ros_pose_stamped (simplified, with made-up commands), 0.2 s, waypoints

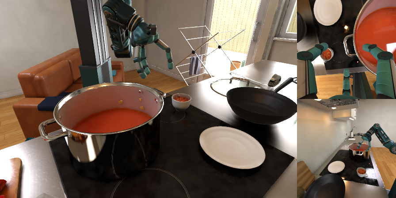R 290 -400 226, 30 -18 -94, -95 -7 -29, 101, tips 0 -62 154, 49 28 154, -49 28 154. Camera 370 -1003 420, -14 88 -46, 99 16 -1
pose: {position: {x: 0.2897, y: -0.3998, z: 0.2255}, orientation: {x: -0.712, y: 0.679, z: -0.173, w: 0.039}}
gripper: {position: 0.1005}
thumb: {thumb_x: 0.0000, thumb_y: -0.0624, thumb_z: 0.1540}
index: {index_x: 0.0490, index_y: 0.0283, index_z: 0.1545}
middle: {middle_x: -0.0490, middle_y: 0.0283, middle_z: 0.1545}

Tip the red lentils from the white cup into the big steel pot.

pose: {position: {x: 0.3264, y: -0.3556, z: 0.2108}, orientation: {x: -0.759, y: 0.614, z: -0.204, w: 0.074}}
gripper: {position: 0.1291}
thumb: {thumb_x: 0.0000, thumb_y: -0.0727, thumb_z: 0.1529}
index: {index_x: 0.0633, index_y: 0.0364, index_z: 0.1522}
middle: {middle_x: -0.0632, middle_y: 0.0364, middle_z: 0.1522}
